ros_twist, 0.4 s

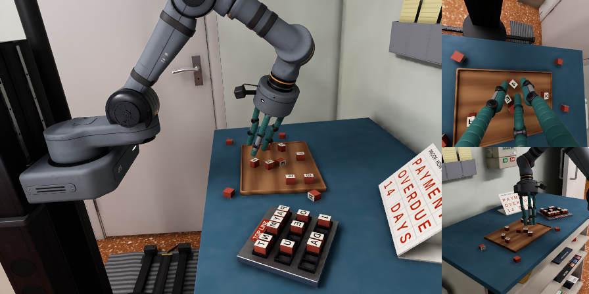R 507 89 74, -30 30 -90, -62 66 43, 34. Base. Camera 457 -711 424, -6 92 -39, 100 2 -9

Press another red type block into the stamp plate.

twist: {linear: {x: -0.004, y: 0.006, z: -0.009}, angular: {x: 0.02, y: -0.01, z: 0.01}}
gripper: {position: 0.034}
cmd_vel: {linear: {x: 0.000, y: 0.000}, angular: {z: 0.000}}
